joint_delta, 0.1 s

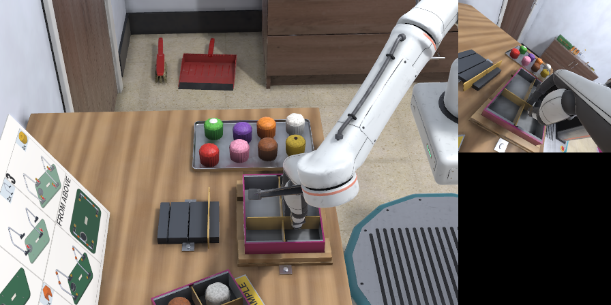R joints -50 43 75 -66 118 106, 502 349 50, 1 -9 -100, 1 -100 9, 0, tips 22 58 176, 34 75 178, 9 75 177, -14 61 79, -31 59 72. Torso joints 416. Camera 620 1340 1051, 1 -76 -64, -100 1 -2

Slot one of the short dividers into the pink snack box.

R500504500504493506501t502523491i498489495m499488494r500500500l501500500
